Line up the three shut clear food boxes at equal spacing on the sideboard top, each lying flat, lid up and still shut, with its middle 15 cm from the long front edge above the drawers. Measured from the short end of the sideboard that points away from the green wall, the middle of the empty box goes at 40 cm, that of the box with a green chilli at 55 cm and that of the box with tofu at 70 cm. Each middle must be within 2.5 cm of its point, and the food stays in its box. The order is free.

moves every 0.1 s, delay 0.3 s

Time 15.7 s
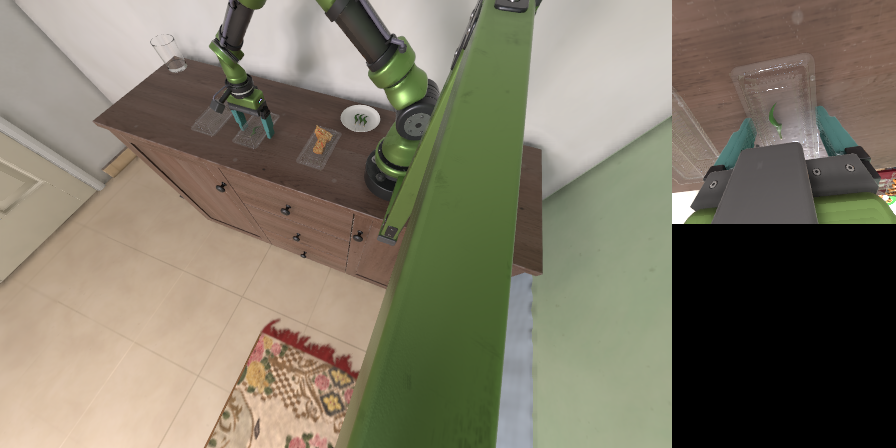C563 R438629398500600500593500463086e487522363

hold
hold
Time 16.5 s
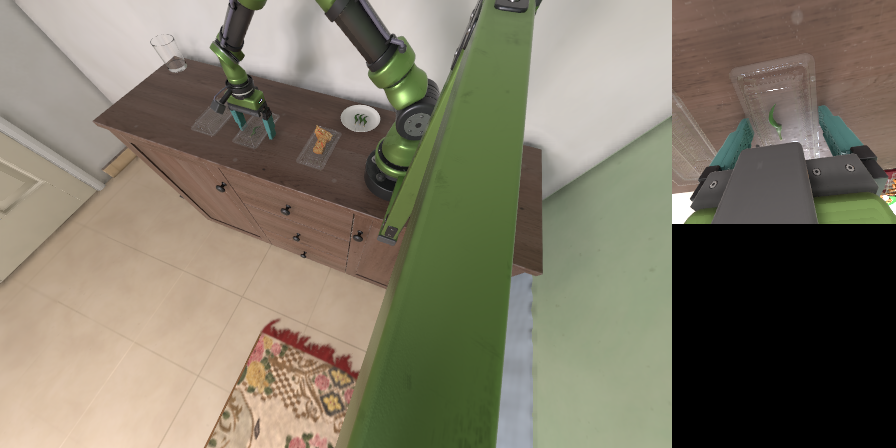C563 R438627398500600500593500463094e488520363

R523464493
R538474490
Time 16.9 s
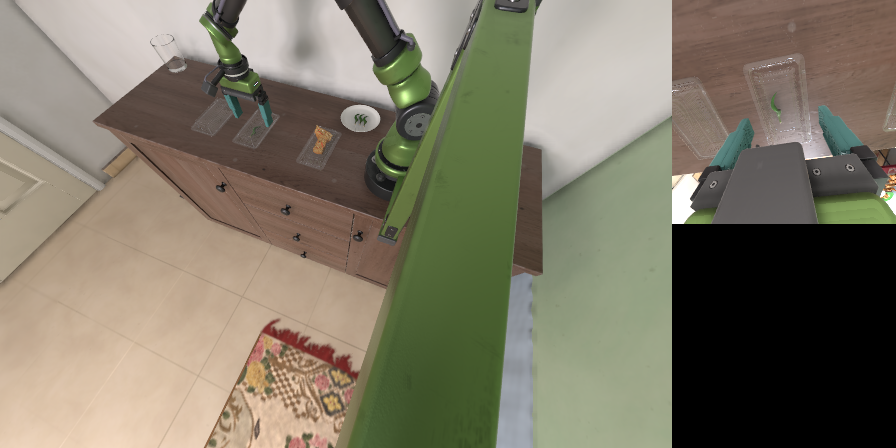C563 R441613397500600500593500463094e498512360

R555501485
R555501485
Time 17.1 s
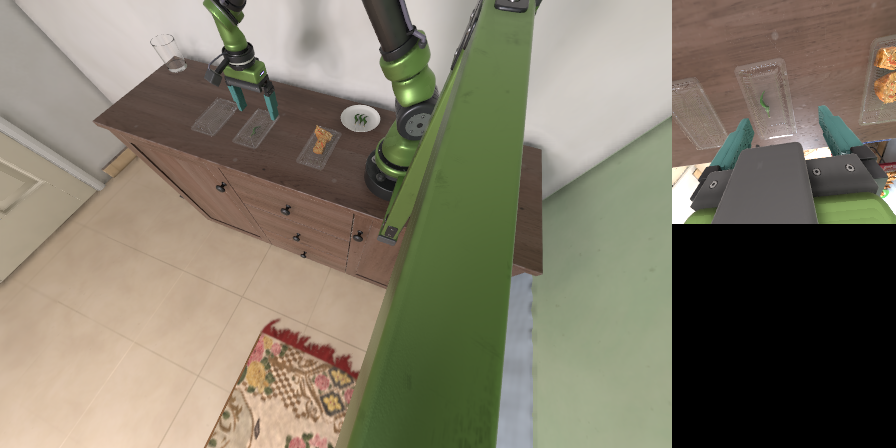C563 R450608394499600500593501463094e507507358

R556500485
R552504486
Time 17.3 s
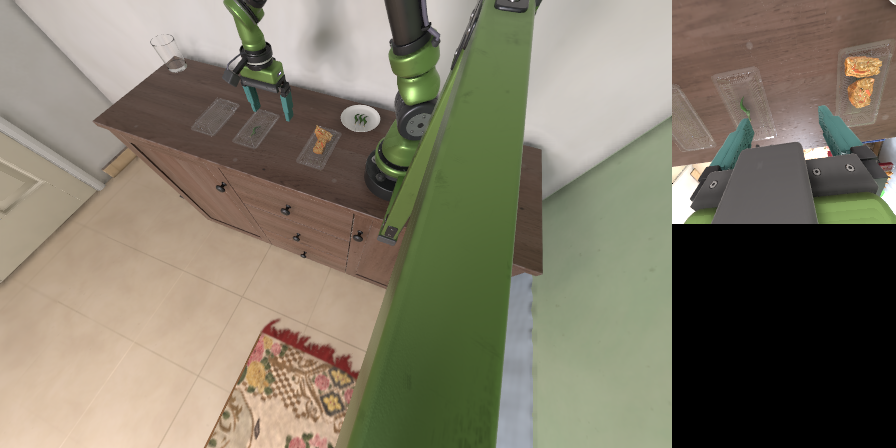C563 R462608391499600500593501463094e517502357

R545510488
R532515491
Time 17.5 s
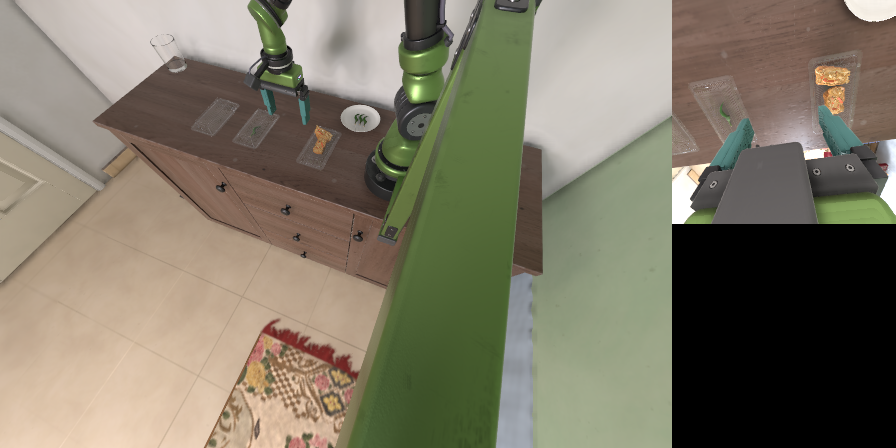C563 R474608388499600500593501463094e528500356

R516516496
R506513499
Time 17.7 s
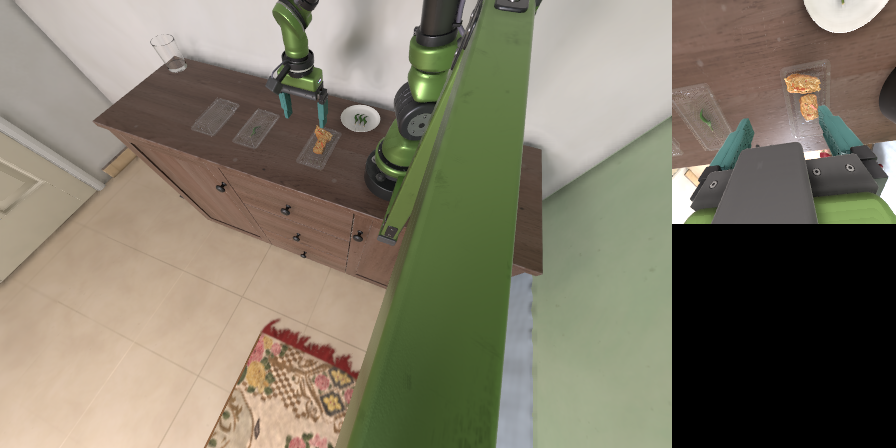C563 R485609385499600500593501463094e536499357

hold
hold
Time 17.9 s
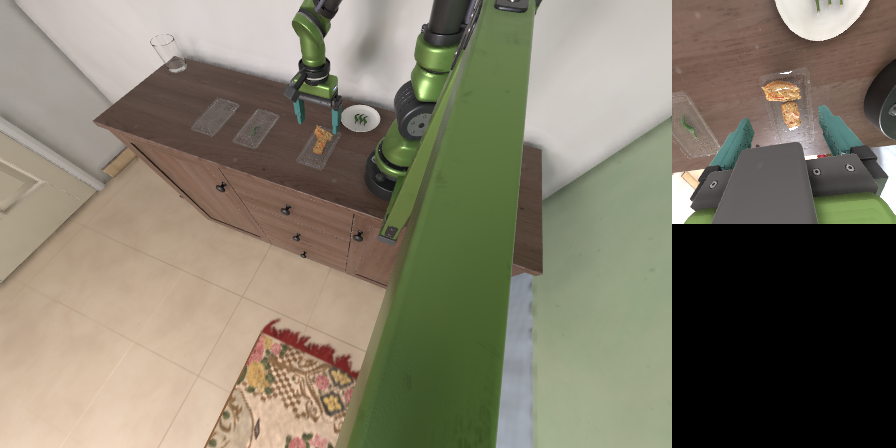C563 R490613383499600500593500463094e536498357

hold
hold
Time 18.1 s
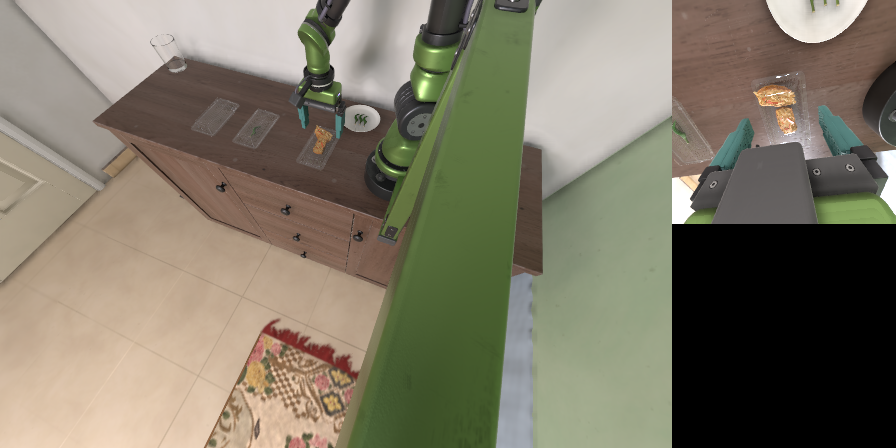C563 R491615383500600500593500463094e535499357

R499507500
R499514501
R499515501
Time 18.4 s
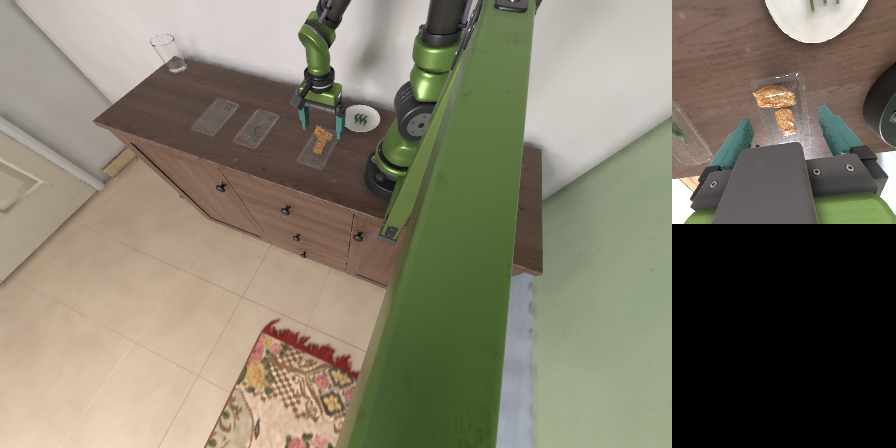C563 R491615383500600500593500463094e535499357

R499513500
R499513500
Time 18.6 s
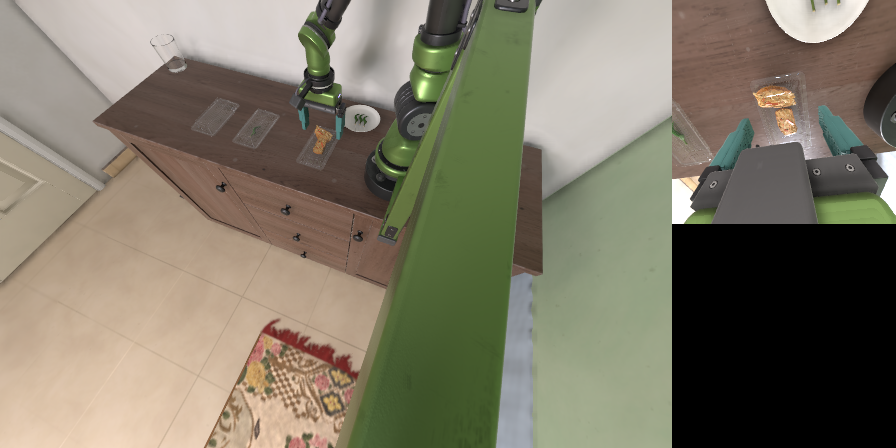C563 R491617383500600500593500463094e531499357

R500512500
R501512500
